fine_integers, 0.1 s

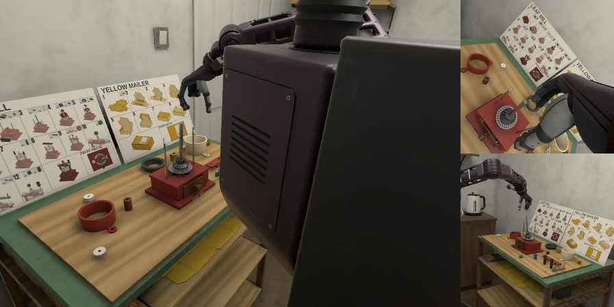R 524 -65 306, 0 0 -100, 75 66 0, 54, tips 13 -4 104, 19 63 105, 5 62 105, -8 34 56, -17 33 50. Base. Camera -159 231 523, 77 -47 -43, -51 -86 5
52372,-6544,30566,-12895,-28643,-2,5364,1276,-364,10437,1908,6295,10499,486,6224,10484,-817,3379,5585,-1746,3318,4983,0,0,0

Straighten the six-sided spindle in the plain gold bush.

54319,-5085,29716,-12010,-29013,-9,4291,1276,936,10437,2015,6357,10497,540,6392,10480,-820,3384,5598,-1725,3316,4979,1,-1,-1
